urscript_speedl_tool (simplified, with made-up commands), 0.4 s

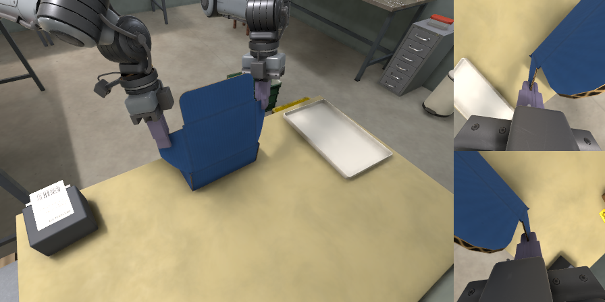R -122 387 353, 21 95 -22, -1 -22 -97, 2. L 110 388 500, 10 96 -28, -88 21 42, 2. Base. Camera 555, 3 76 65, 100 -4 0

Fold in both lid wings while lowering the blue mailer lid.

right: speedl(in_tool([0.027, -0.093, 0.006, -0.18, 0.09, 1.84]), a=5)
right: rq_move(255)
left: speedl(in_tool([0.026, 0.095, 0.007, 0.19, 0.08, -1.84]), a=5)
left: rq_move(255)
set_base([0.000, 0.000, 0.000])
